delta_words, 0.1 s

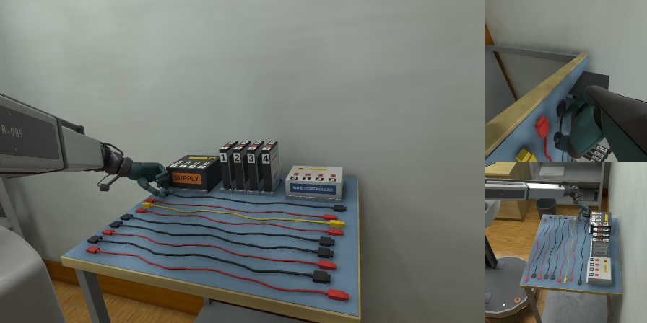R -283 367 860, 72 59 -37, 36 13 92, 15, tips 15 24 122, 15 71 123, 6 37 87, -9 31 78, -19 32 70. Base. Camera 386, -3 31 95, 100 9 0

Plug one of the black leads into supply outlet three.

R left 4 down 2 near 3 tipaway 0t500500499i500500500m500500500r500500499l500500501 B500500500
